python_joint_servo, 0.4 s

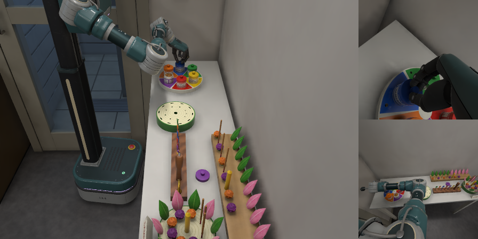R joints 60 8 -92 106 23 -89 85, 432 160 85, 0 0 -100, 98 21 0, 8, tips 15 35 125, 24 57 125, 7 57 126, -10 43 56, -22 42 51. Torso joints 748. Base. Camera 560 -1229 841, -7 76 -64, 99 10 2
arm.servo_j([1.050, 0.148, -1.602, 1.846, 0.401, -1.553, 1.483])
arm.gripper.move(0.008)
arm.move_thumb(0.015, 0.035, 0.125)
arm.move_index(0.024, 0.057, 0.125)
arm.move_middle(0.007, 0.057, 0.126)
arm.move_ring(-0.010, 0.043, 0.056)
arm.move_little(-0.022, 0.042, 0.051)
torso.move(0.748)
base.move(0.000, 0.000, 0.000)

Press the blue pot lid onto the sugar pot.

arm.servo_j([1.045, 0.148, -1.628, 1.824, 0.391, -1.524, 1.497])
arm.gripper.move(0.000)
arm.move_thumb(0.017, 0.049, 0.120)
arm.move_index(0.023, 0.052, 0.124)
arm.move_middle(0.006, 0.051, 0.123)
arm.move_ring(-0.010, 0.044, 0.056)
arm.move_little(-0.021, 0.041, 0.051)
torso.move(0.747)
